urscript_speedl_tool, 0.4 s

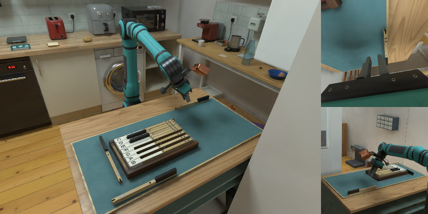R 160 527 884, 43 86 27, -53 0 85, 19. Camera 1520, 2 55 83, 100 -4 0

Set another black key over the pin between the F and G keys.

speedl(in_tool([-0.181, 0.074, 0.127, 0.00, 0.00, 0.00]), a=5)
rq_move(210)
